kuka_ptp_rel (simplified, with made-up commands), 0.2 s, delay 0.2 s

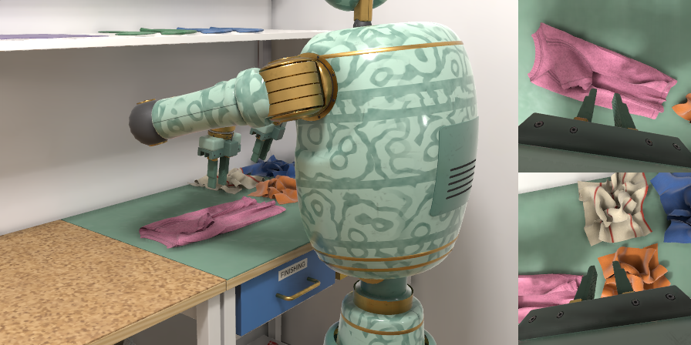R joints 81 50 -82 104 89 -89 76, 554 -240 917, 35 4 -94, 11 -99 0, 30. L joints 82 18 -84 101 106 -114 123, 461 30 912, 11 1 -99, 7 -100 0, 29. Torso joints 309. Base. Camera -598 1112 1312, 63 -74 -24, -76 -65 0

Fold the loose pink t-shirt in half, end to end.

R: PTP_REL {A1 1.13, A2 -1.36, A3 1.04, A4 -8.82, A5 5.43, A6 -1.97, A7 -9.24}
L: PTP_REL {A1 -0.69, A2 -4.83, A3 0.92, A4 -4.72, A5 1.07, A6 -1.09, A7 -0.97}
SET_torso({t1 -1.1})
